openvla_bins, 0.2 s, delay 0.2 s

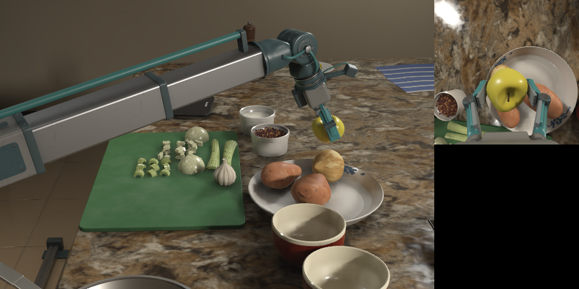R 263 -38 1452, 40 77 49, 13 49 -86, 71. Camera 738, -2 -91 -42

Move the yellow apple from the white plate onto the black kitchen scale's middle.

102 113 162 129 119 122 175
